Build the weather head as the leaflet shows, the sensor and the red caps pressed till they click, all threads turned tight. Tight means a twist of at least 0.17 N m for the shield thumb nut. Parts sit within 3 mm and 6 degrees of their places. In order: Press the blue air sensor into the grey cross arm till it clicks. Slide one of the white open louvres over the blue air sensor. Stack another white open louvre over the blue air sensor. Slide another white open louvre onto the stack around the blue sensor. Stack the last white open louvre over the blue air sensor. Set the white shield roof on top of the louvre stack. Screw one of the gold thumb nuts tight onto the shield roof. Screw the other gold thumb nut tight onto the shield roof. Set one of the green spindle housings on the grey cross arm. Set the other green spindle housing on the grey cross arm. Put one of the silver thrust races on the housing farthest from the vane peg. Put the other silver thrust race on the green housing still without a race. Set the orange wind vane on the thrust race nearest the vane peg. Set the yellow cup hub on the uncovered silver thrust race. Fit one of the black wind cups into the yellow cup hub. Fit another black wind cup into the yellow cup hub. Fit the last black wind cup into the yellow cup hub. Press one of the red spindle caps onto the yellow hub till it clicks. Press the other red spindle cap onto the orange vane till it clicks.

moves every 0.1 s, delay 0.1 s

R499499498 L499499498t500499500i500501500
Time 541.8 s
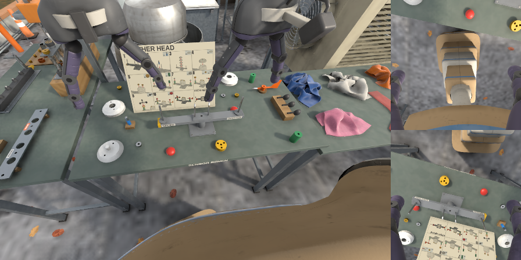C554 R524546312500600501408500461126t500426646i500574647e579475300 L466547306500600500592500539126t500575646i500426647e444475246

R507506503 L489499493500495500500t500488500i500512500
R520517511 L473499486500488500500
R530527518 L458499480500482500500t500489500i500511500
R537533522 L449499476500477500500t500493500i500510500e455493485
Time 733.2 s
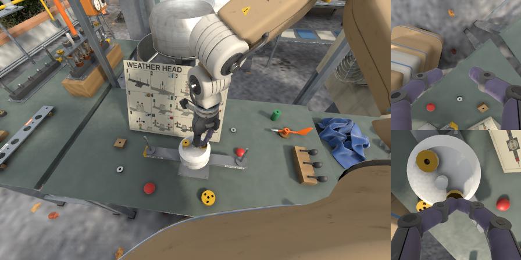C554 R507606317500600500572500569000t500495645i500506646e550502323 L378582260500600500432500573033t500525646i500476646e372503208

R501504499500558500500e500509504
R501504499500556500500
R501504499500558499500
R501504499500557499500
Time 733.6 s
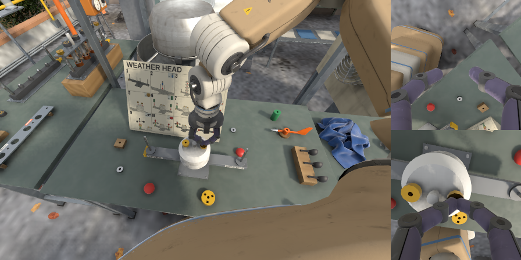C554 R507606317500600500600500493000t500495645i500506646e552504325 L378582260500600500432500573033t500525646i500476646e372503208

R502504500500558500500
R502504500500558500500e502508504
R502504500500559499500
R502504499500557499500
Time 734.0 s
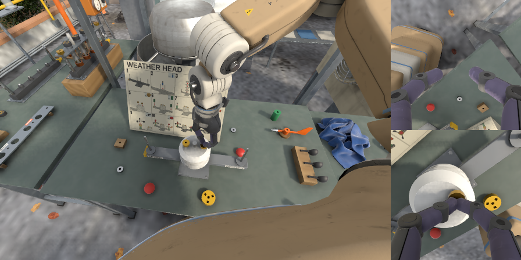C554 R507606317499600500562500422000t500495645i500506646e553507327 L378582260500600500432500573033t500525646i500476646e372503208

R503504499500556499500
R503503499500554500500
R503499499500534500500e499502500
R502495499500514500500
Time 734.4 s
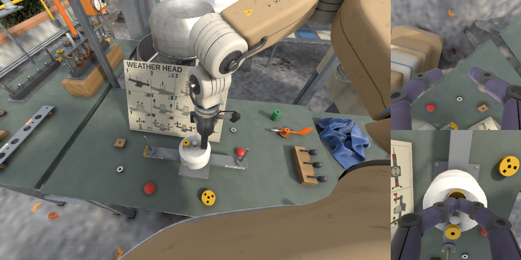C554 R507606317500600500487500401000t500495645i500506646e554510328 L378582260500600500432500573033t500525646i500476646e373503208

R502494499
R501496499500501500500
hold
R501499499
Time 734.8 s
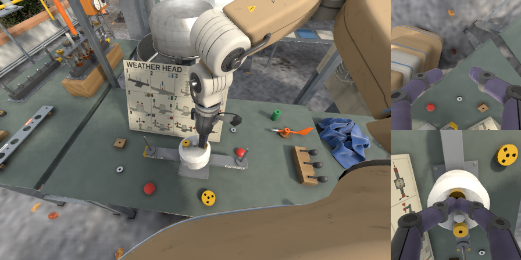C554 R507604316500600500475500403000t500495645i500506646e554509327 L378582260500600500432500573033t500525646i500476646e372503208

R502499499500497500500
R502499499500479500500t500503498i500492496
R502499499500461500500t500490500i500507499
R501498499500451500500t500480501i500519501
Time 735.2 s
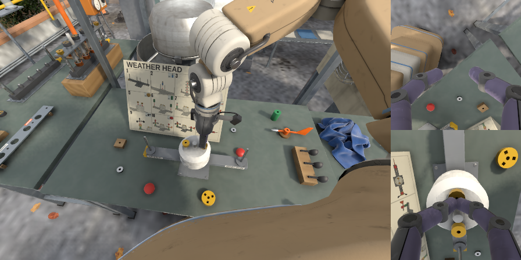C554 R507604316500600500487500401000t500494645i500506646e554509327 L378582260500600500432500573033t500525646i500476646e372503208

R501498499500450501500t500481501i500520501
R501499500500452501500e498493497
R502499500500456500500t500496500i500507500
R501498499500473500500i500502500
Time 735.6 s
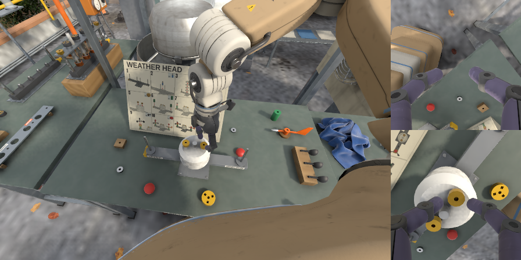C554 R507604316500600500556500417032t500475646i500523647e554507326 L378582260500600500432500573033t500525646i500476646e372503208

hold
hold
R502500500
R502505499
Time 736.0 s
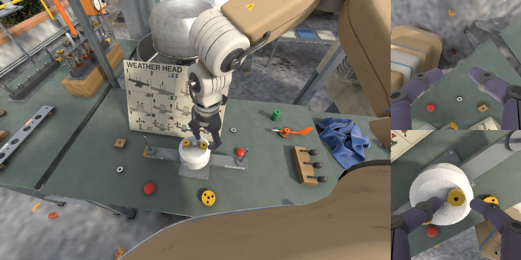C554 R507604316500600500574500432035t500474646i500526647e553506325 L378582260500600500432500573033t500525646i500476646e372503208

R502509499
R501510499
R501508499
R502505499
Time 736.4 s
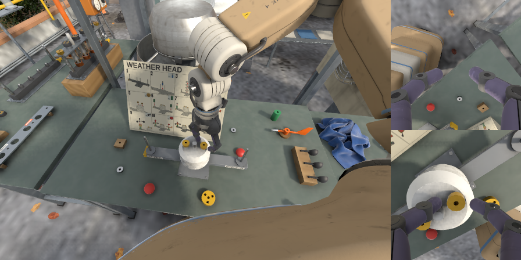C554 R507608316500600500574500432035t500474646i500526647e552508326 L378582260500600500432500573033t500525646i500476646e372503208

hold
hold
hold
Rt500505500i500495500
hold
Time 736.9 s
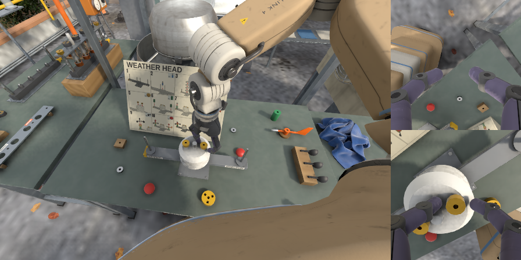C554 R508609316500600500573500432035t500474646i500526647e552509327 L378582260500600500432500573033t500525646i500476646e372503208

Rt500505500i500495500
Rt500505500i500495500
Rt500505500i500495500
Rt500505500i500495500
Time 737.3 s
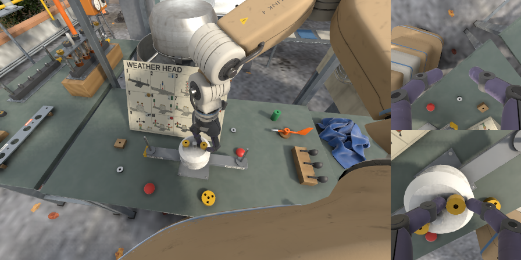C554 R508609316500600500573500432024t500480646i500520647e552509327 L378582260500600500432500573033t500525646i500476646e372503208

Rt500502499i500498499
Rt500516493i500477490
Rt500530483i500458474
Rt500539474i500449459
Ri500450460
